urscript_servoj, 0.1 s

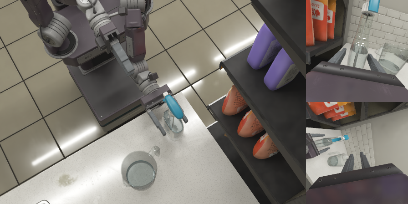R joints -34 -15 109 -78 34 -8, 496 -71 334, 99 -1 -17, 17 2 99, 24. L joints -29 39 104 -144 56 159, 657 -3 93, 100 -1 -4, -1 -100 0, 79. Torso joints 521. Camera 1000 -265 1398, -33 17 -93, 52 85 -2
servoj([-0.5868, -0.2543, 1.8940, -1.3697, 0.5968, -0.1465]) # right
rq_move(199) # right
servoj([-0.5103, 0.6724, 1.8127, -2.5204, 0.9741, 2.7779]) # left
rq_move(71) # left
set_torso([0.521])

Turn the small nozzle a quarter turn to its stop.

servoj([-0.5877, -0.2552, 1.8943, -1.3696, 0.5977, -0.1468]) # right
servoj([-0.5293, 0.6321, 1.8770, -2.5063, 0.9950, 2.7854]) # left
